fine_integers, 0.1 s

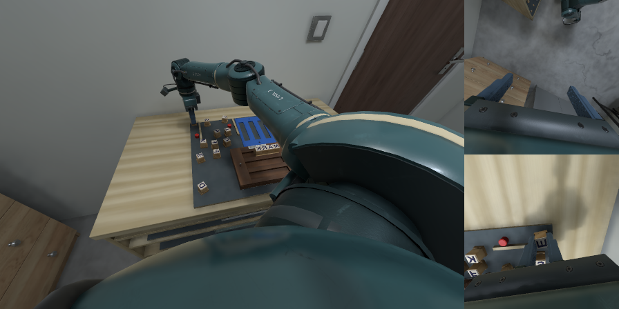R 630 -369 45, 1 0 -100, 90 -43 1, 21. L 349 431 147, 1 -1 -100, -95 30 -1, 110. Base. Head -46 46. Camera 86 -58 435, 48 -50 -72, -72 -69 0
62961,-36941,4459,26581,16680,87,2068,34882,43072,14696,-18552,25268,-205,11000,0,0,0,-8059,7982

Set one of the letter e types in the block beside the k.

59553,-37179,7082,26855,16501,46,0,34857,43054,14718,-18549,25264,-205,11000,-9,-13,-1,-8038,7980
